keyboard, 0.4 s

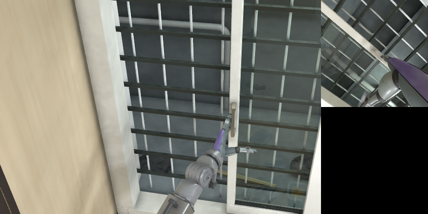R 199 1313 1243, 97 0 23, -23 0 97, 93, tips 15 -10 122, 28 141 91, 5 149 98, -17 142 92, -38 121 81. Camera 2628, -5 68 73, 100 7 0

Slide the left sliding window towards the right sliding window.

> d3 index -1 -1 0 middle -2 4 -3 ring 0 1 -1
